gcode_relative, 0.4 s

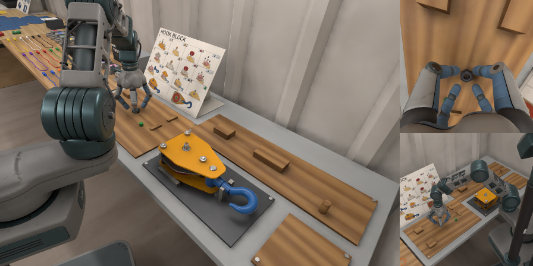R 407 411 34, -1 0 -100, 97 -22 -1, 45, tips 0 -32 157, 32 0 157, 0 32 157, -31 0 158. Base. Camera 252 -461 540, 38 70 -60, 90 -44 5

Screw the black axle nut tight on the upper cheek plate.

G91 G1 X0.5 Y-0.3 Z-14.6 A0.0 B0.0 C0.0 S45.6
